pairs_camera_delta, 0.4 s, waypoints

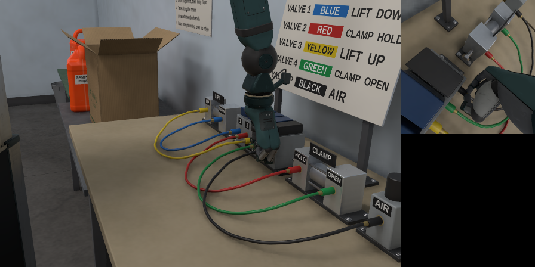R 135 50 995, -18 57 80, 29 81 -52, 0, tips 17 38 106, 19 53 108, 6 44 64. Base. Camera 406, 1 -95 -32

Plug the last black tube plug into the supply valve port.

position x=+17 y=-4 z=+4 rotation rx=+0.2 ry=+0.1 rz=-0.4 thumb thumb_x=+4 thumb_y=+19 thumb_z=-13 index index_x=+4 index_y=-18 index_z=-14 middle middle_x=+0 middle_y=+1 middle_z=-2 | base forward=+0 left=+0 turn_left=+0.0
